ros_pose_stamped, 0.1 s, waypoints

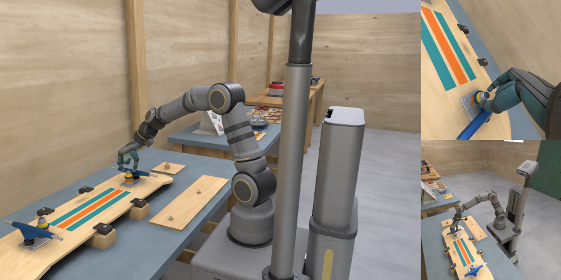R 543 -58 111, 0 0 -100, 94 35 0, 13, tips 13 21 104, 12 58 105, 6 36 62. Base. Camera -159 841 559, 37 -88 -29, -92 -39 1
pose: {position: {x: 0.5430, y: -0.0583, z: 0.1115}, orientation: {x: 0.569, y: 0.823, z: 0.001, w: 0.001}}
gripper: {position: 0.0135}
thumb: {thumb_x: 0.0128, thumb_y: 0.0210, thumb_z: 0.1042}
index: {index_x: 0.0125, index_y: 0.0579, index_z: 0.1051}
middle: {middle_x: 0.0055, middle_y: 0.0363, middle_z: 0.0623}
base: {forward: 0.0000, left: 0.0000, turn_left: 0.000}

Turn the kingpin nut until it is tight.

pose: {position: {x: 0.5421, y: -0.0575, z: 0.1102}, orientation: {x: 0.572, y: 0.820, z: 0.001, w: -0.001}}
gripper: {position: 0.0072}
thumb: {thumb_x: 0.0128, thumb_y: 0.0250, thumb_z: 0.1042}
index: {index_x: 0.0125, index_y: 0.0539, index_z: 0.1051}
middle: {middle_x: 0.0055, middle_y: 0.0364, middle_z: 0.0619}
base: {forward: 0.0000, left: 0.0005, turn_left: 0.000}
